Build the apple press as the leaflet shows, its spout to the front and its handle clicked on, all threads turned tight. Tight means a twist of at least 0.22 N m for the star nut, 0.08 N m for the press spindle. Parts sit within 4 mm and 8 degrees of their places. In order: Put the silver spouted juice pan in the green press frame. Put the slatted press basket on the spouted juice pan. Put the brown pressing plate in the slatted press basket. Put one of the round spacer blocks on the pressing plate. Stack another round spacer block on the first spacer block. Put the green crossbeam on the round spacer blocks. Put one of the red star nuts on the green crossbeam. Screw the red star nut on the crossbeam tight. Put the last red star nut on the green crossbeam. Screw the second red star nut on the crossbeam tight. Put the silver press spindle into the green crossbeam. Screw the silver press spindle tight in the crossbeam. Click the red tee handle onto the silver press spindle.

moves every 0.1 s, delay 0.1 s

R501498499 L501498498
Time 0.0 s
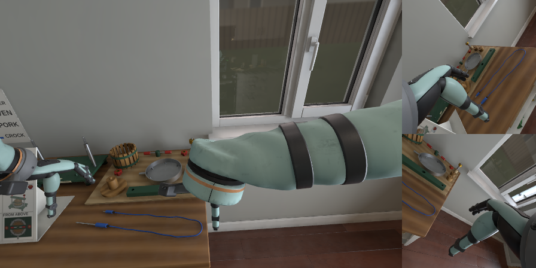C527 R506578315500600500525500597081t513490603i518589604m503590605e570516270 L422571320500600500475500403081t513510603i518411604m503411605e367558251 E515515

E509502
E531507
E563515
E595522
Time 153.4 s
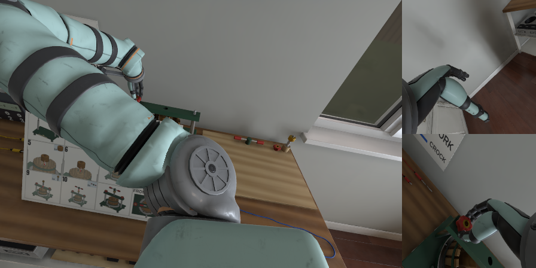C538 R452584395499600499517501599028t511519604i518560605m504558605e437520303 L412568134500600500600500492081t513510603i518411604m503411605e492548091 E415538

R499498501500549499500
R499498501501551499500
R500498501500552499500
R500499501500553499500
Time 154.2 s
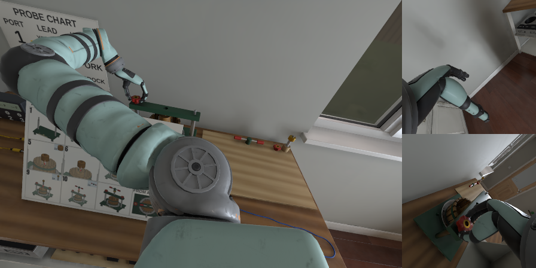C538 R451584394500600500600500498029t510519604i518561605m503560605e439536321 L412567134500600500600500491081t513510603i518411604m503411605e492548091 E415538

Rt501499500i500501500m500501500
R501498501t502498500i500502500m500502500
Rt501498500i500503500m500502500
Rt501494500i500506500m500506500
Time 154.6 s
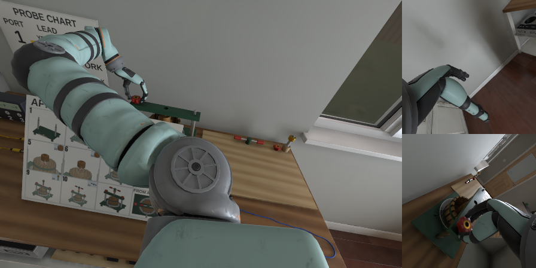C538 R451584395500600501600500495034t510516604i518563605m503562605e440536322 L412567134500600500600500491081t513510603i518411604m503411605e492548091 E415538

Rt502494500i500504500
Rt502496500i500502500
R501499499500495500500
R501499499500476500500t501500500e487503478
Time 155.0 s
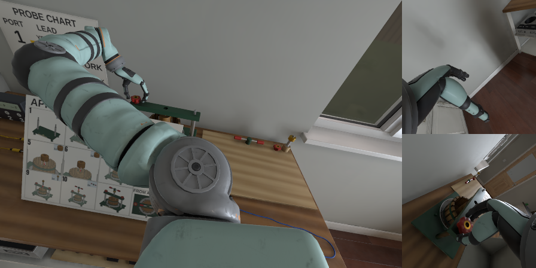C538 R451584395500600500600501496043t512511604i518567605m503567605e440535322 L412567134500600500600500491081t513510603i518411604m503411605e492548090 E415538

R501499499499457500500
R501498499500449500500e483502460
R502497499501448500500
R502498499501448500500
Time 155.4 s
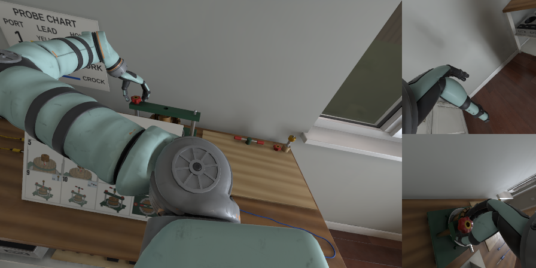C538 R451584395499600499576501565043t512511604i518567605m503567605e433536306 L412568134500600500600500492081t513510603i518411604m503411605e492548091 E415538

R502499500501448500500e504468486
R502499501501450499500
R502499501501452499500
R502499500500452500500e526458519
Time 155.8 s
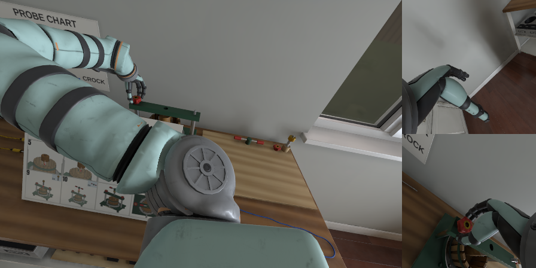C538 R451584395500600500518500598043t512511604i518567605m503567605e436523302 L412568134500600500600500492081t513510603i518411604m503411605e492548091 E415538

R502499500499451501500
R501498501500450501500
R501499501500449501500
R501499501500448501500
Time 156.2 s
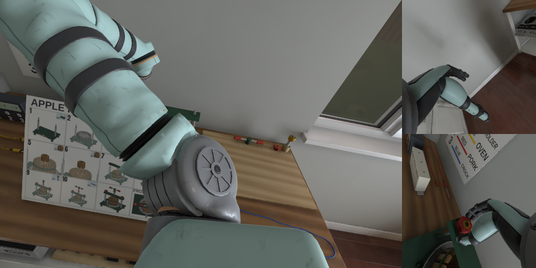C538 R451584395501600500438501578043t512511604i518567605m503567605e451507317 L412567134500600500600500491081t513510603i518411604m503411605e492548091 E415538

R501499501499447501500
R501499500499448501500
R501499500499448501500e532507536
R501498500499448501500
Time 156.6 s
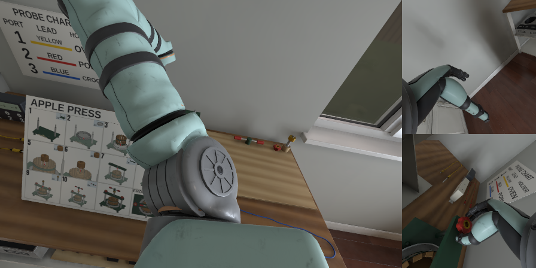C538 R451584395501600500400501509043t512511604i518567605m503567605e464507332 L412567134500600500600500491081t513510603i518411604m503411605e492548091 E415538

R501498500499449501500t501502500i500498500m500498500
R502499500499464500500t501505500i500495500m500495500
R502499500500484500500m500495500
Rt500505500i500495500m500495500
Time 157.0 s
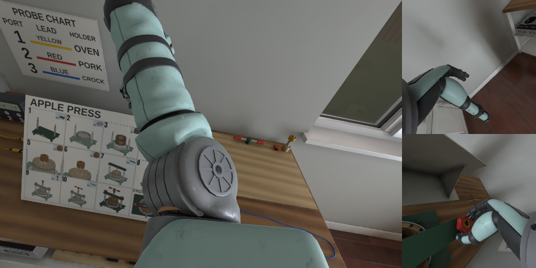C539 R451584395501600500410501457036t513515604i518564605m503563605e471513341 L412567134500600500600500491081t513510603i518411604m503411605e492548090 E415538

Rt500504500i500495500m500495500
Rt500504500i499500500m500495500
R502498499500501500500t500499500i500501500m500494500
R502498499500516500500t501511498i500491498m500496498
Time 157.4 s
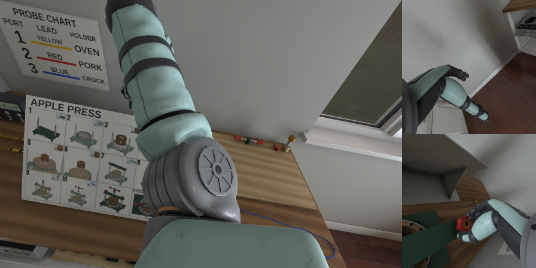C538 R451584395500600500410501457032t513517605i517563606m503560606e471513341 L412567134500600500600500491081t513510603i518411604m503411605e492548090 E415538

R501499499500535500500t502525493i500481495m500491497
R501498499500544500500t504535486i499476492m500488495
R502498499500547500500t505538484i499475491m501488495e480485473
R501498499500547500500t507540480i498473489m501487494
